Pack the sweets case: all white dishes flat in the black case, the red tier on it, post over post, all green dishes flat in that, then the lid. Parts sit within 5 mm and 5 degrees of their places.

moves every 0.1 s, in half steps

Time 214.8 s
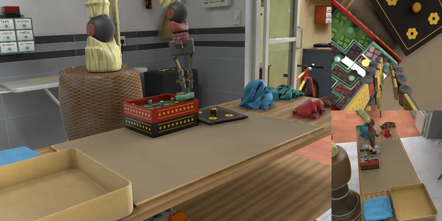C515 R520561578511599499599489490013e459412618

R498528498500500500500
hold
R496502501
hold
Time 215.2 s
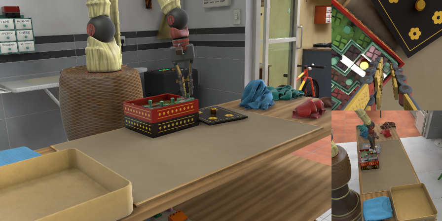C515 R520565578511599499599489490013e461414616

hold
R498496500
hold
R498496500
R500496500
hold
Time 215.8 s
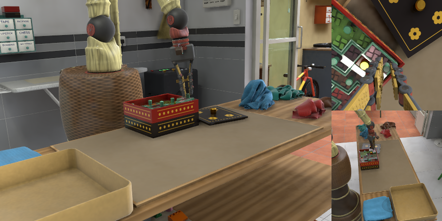C515 R520565578511599499599489490013e461414616

hold
hold
R500500498500498498500
R500502498
R500506498
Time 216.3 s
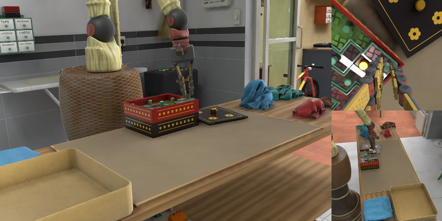C515 R520566578511599499599488491013e461414615

R500506498
R500508500
R498508500
R498510500
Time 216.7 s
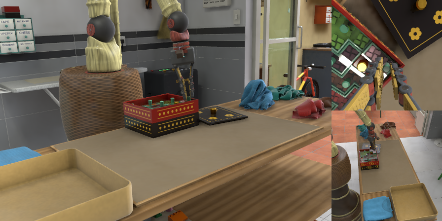C515 R521569577512599499599488491013e463416615

R498512500
R498512500
R498510500
R498506500
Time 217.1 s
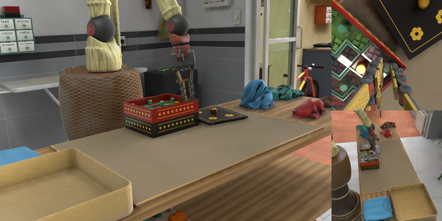C515 R521572577511599499599488491013e464417613

R498504500
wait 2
R496498501500500500510
R496498501500500500505
hold
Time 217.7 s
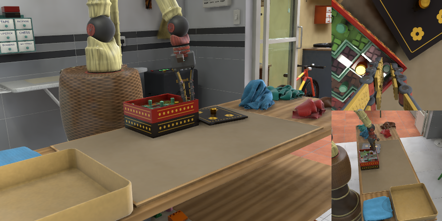C515 R521572577511599499599489491013e465418613

hold
hold
hold
hold
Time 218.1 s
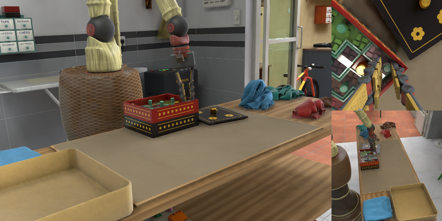C515 R520572577511599499599489491018e465418613

hold
R498482500500500500523
R498468502
R503452507
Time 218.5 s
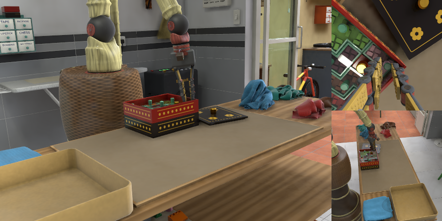C515 R521570577511599499599489491018e463416614

R513452516500498502500
R535468536501498504500
R558496558501498506500
R581526580500498510500
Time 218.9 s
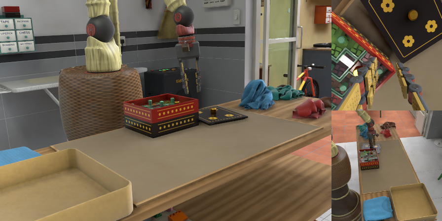C515 R527564584509600499599491492040e465414619

R593546594500498512500
R591562593502498510500
R575568581503498506500
R549556556503500504500
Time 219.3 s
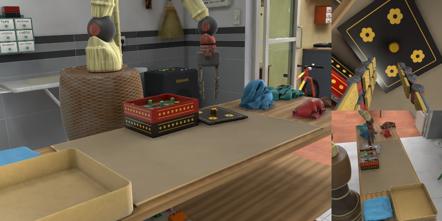C515 R546576602501600499600499493041e484424623

R526534532
R510514512
hold
hold
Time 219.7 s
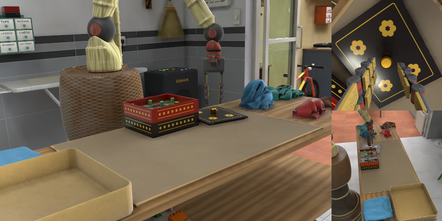C515 R550581607500600500600500493041e489428624

hold
hold
hold
R496506501
R496518501
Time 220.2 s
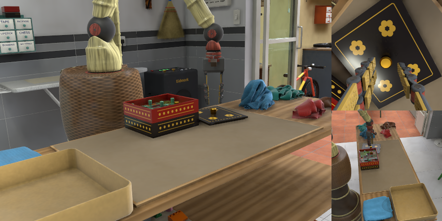C515 R550581607500600500600500493041e490428624

R496530501
R498532500
R498532500
R498526500
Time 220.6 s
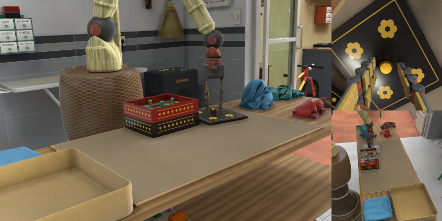C515 R550588607500600500600500493041e493433623

R496516499
R496508499
hold
hold
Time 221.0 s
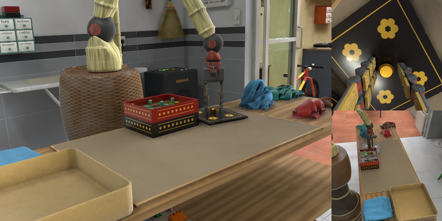C515 R550591607500600500600500493041e495434622

R498496500500500500460
hold
hold
hold
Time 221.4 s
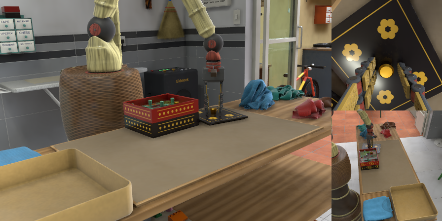C515 R550591607500600500600500493040e495434622

hold
hold
hold
hold
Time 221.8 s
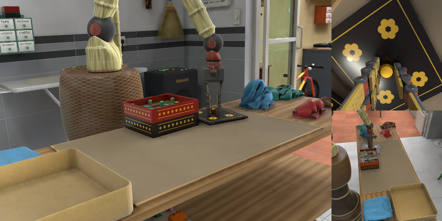C515 R550591607500600500600500493026e495434622

hold
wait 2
R498492498
R498486498
R498474498
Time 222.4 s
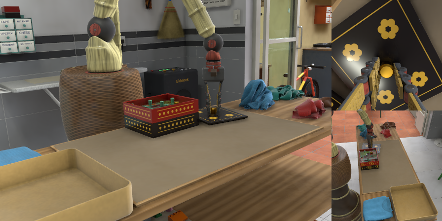C515 R550591607500600500600500493025e494434622

R498464500
R498452500
R498450500
R500454498
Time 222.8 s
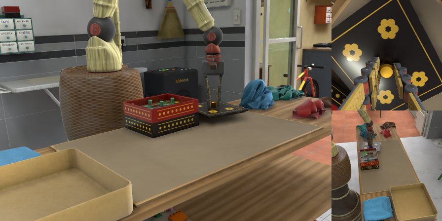C515 R550583607500600500600500493025e490429624

R498466498
R498478498
hold
hold
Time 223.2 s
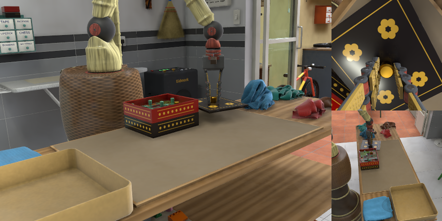C515 R550579607500600500600500493025e488427624

hold
R498482500
R498466500
R500440500
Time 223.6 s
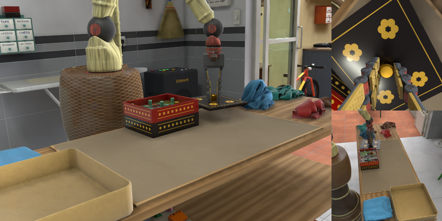C515 R550575607500600500600500493025e487425625

R496424499
R493422495500504500500
R484436493500510500500
R471460485500520500500
